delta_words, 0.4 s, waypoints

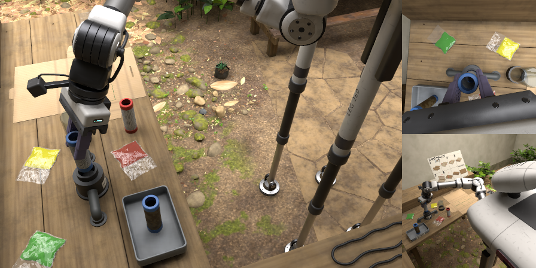R -245 574 479, -33 92 -23, -57 0 82, 31. Camera 1517, 0 75 67, 100 0 0

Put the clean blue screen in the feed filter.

R right 1 down 27 close 12
